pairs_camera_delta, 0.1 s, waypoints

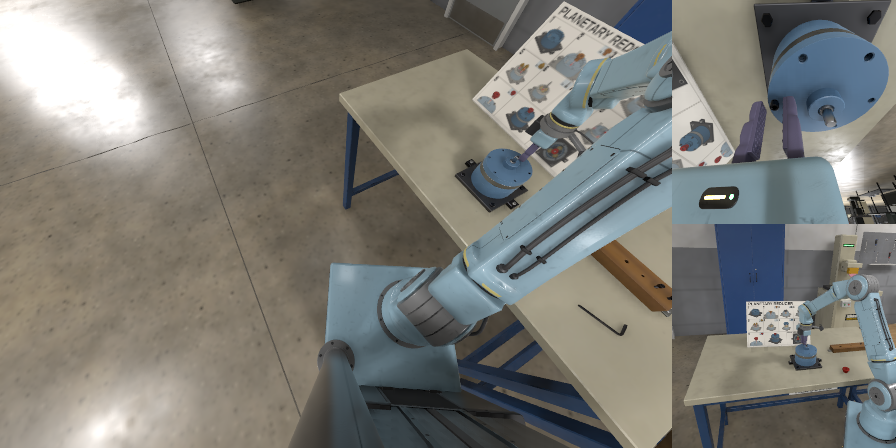R 510 -184 604, 0 44 90, -77 57 -28, 21. Camera 1428, 0 -43 -90

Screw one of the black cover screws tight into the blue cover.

position x=+3 y=+2 z=-1 rotation rx=+0.0 ry=-12.0 rz=-24.8 grip=-1
